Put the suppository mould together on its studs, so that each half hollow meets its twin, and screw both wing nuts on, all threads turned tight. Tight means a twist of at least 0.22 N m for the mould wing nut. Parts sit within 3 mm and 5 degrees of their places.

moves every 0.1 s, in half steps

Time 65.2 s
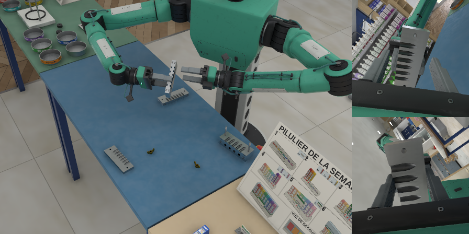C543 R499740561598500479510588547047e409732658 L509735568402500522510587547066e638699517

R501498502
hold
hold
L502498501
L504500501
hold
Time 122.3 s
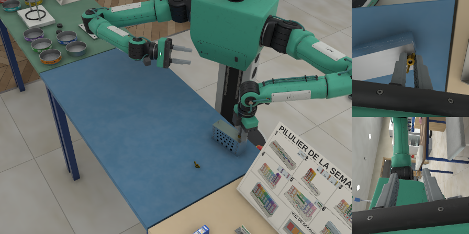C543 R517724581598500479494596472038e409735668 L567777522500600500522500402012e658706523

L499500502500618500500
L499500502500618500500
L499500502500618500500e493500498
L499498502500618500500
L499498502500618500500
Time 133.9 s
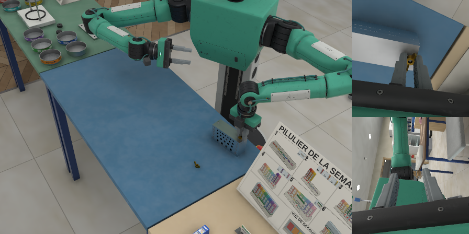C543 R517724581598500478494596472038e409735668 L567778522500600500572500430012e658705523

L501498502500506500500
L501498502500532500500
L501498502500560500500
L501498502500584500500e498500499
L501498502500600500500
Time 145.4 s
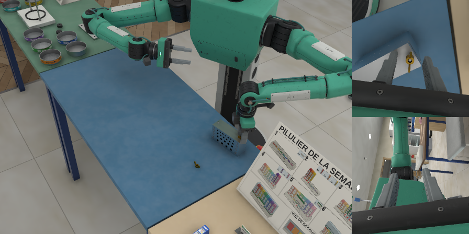C543 R517724581598500478494596472038e409735668 L567778522500600500519500402041e658705523

L501500502500382500500
L501500502498382501500e498496499
L501498502500382500500
L501498502501384502500e500496500
L501498502499382502500
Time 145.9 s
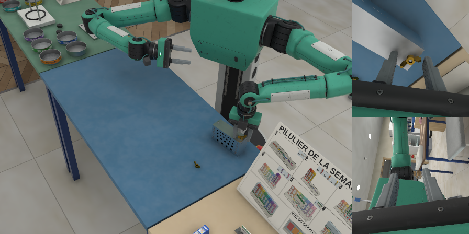C543 R517724581598500478494596472038e409735668 L567778522500600500596500474041e658705523

L501498502498382501500
L501498502500382500500e498496499
L501498502500384500500
L501498502500384500500e496494499
L501498502501386502500
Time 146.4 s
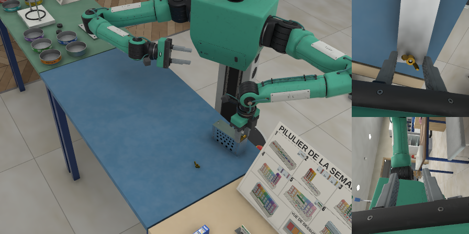C543 R517724581598500478494596472038e409735668 L567778522500600500567499575041e657704523

L501498502498398501500
L501500502500420500460e498494499
L501500502500454500500
L501498502
hold
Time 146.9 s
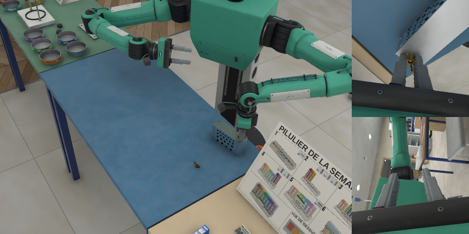C543 R517724581598500478494596472038e409735668 L567778522501600500523500597012e657703523

hold
hold
L501498502500506500500
L501498502500532500500
L501498502500564500500
L501498502500592500500
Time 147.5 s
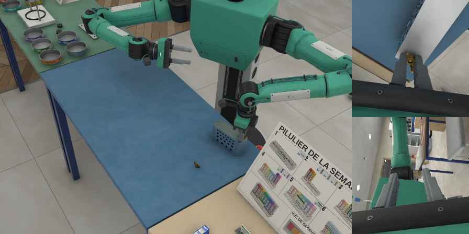C543 R517724581598500478494596472038e409735668 L567778522500600500554500584012e657704523

L501498502500608500500e498502499
L501498502500614500500
L501498502500616500500
L501498502500618500500e496498499
L501498502500618500500
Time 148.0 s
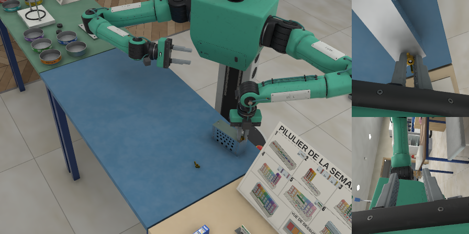C543 R517724581598500478494596472038e409735668 L567778522500600500600500491012e658704523

L501498502500618500500
L501498502499618498500
L501498502499618498500e495502497
L501498502500616500500
L499498502500616500500e498498499
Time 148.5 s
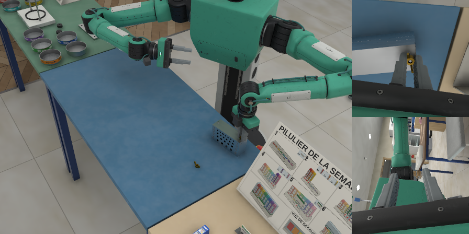C543 R517724581598500478494596472038e409735668 L567778522500600500537500407012e658706523

L499498502499616498500
L499498502499618498500
L501498502500618500500e496502499
L501498502500618500500
L501498502500618500500
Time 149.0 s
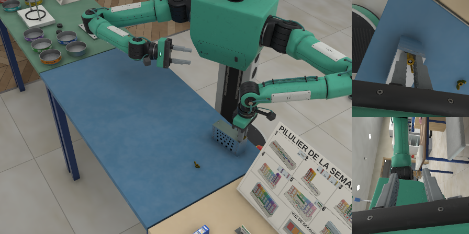C543 R517724581598500478494596472038e409735668 L567778522499600500433499426012e658706523

L501498502499618498500e495500497
L501498502499618498500
L501498502500618500500
L501498504500614500500e496500499
L501498504500600500500
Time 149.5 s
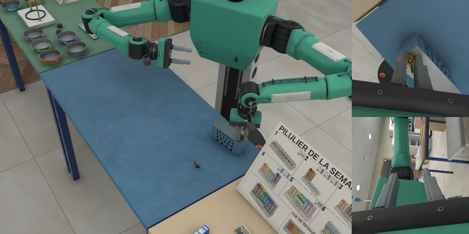C543 R517724581598500478494596472038e409735668 L567778522500600500403500524012e658707523

L501498504500582500500
L501498504500548500500
L501498502500518500500
hold
hold
L501498502500500500529
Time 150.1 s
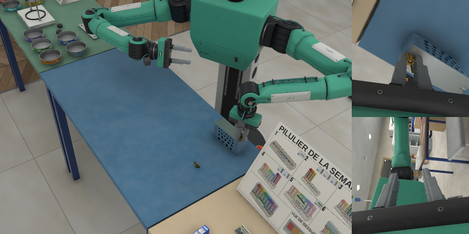C543 R517724581598500478494596472038e409735668 L567778523500600500414499551012e658707523

hold
hold
hold
R502500499 L502494501
R503510489498500509500 L502480501
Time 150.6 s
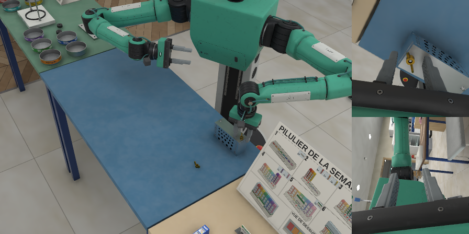C543 R517724581598500478494596472038e409735667 L567778523500600500414499551041e658707523

R505522474497500518500 L502462499
R510542449495500533500 L501436489e499474504
R513562425495498545500 L505414476500498500500e500462508
R513574411493496554500 L509402452500496500500
R514580406492494559500 L513402432500496500500
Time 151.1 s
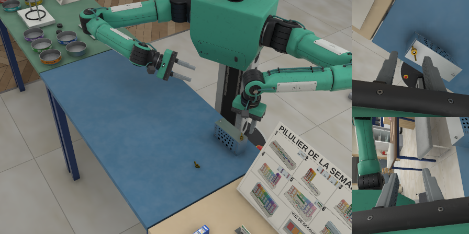C543 R520738565593531480464587468038e410725649 L568760516500600500413500549041e660700525

R512580405493492560500 L516408418500496500500
R510580405495490560500 L517414409500496500500
R508578406495488560500e571426379 L518420405500496500500e482476497
R508576406497486559500 L517424403499496498500e474472495
R506574408498484559500 L518432405499496498500e466476491
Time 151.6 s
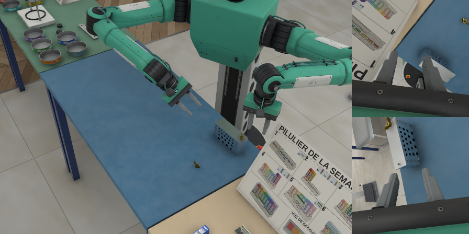C543 R522760538565575487428555458038e426706616 L572737491500600501411499546041e657694525

R506574408499484559500 L513440411498496501500e464480490
R504574407500482558500 L509456433498496501500
R505572409502482558500 L507472460
R504566413504482555500 L503486482
R504558422506482550500
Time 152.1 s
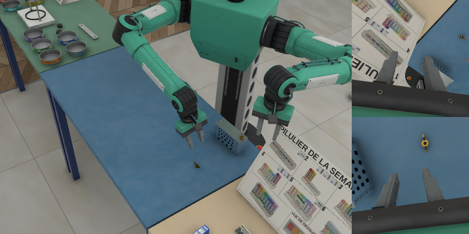C543 R523780513519598496418514445038e460701588 L575727474499600501410499544041e652690524

R505542444504486536500
R503526466502492522500
R498512486501496510500
hold
hold
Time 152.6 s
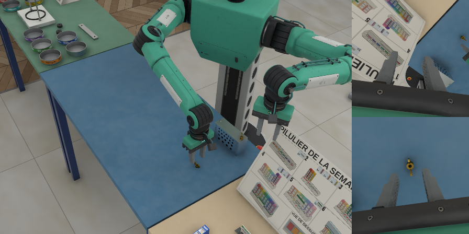C543 R524787503500600500421500439038e476705580 L575727474500600500410500544041e651690524

hold
hold
hold
R499498504
R497498505
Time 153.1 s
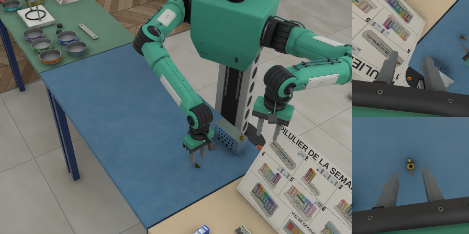C543 R524787504500600500421500439038e476705580 L575727474500600500410500544041e651690524

hold
hold
hold
R501512502501496502500
R502526499499492502500
R502534499498492501500
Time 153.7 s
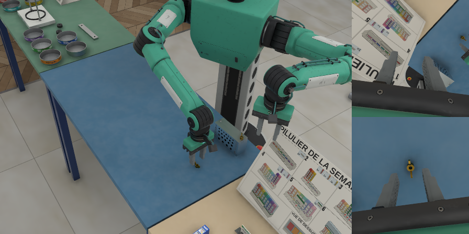C543 R524790503499600500423500437038e477707580 L575727474500600500410500544041e651690524

R500532500
R501528502500498500500
R501524504
R499512502
R499502502
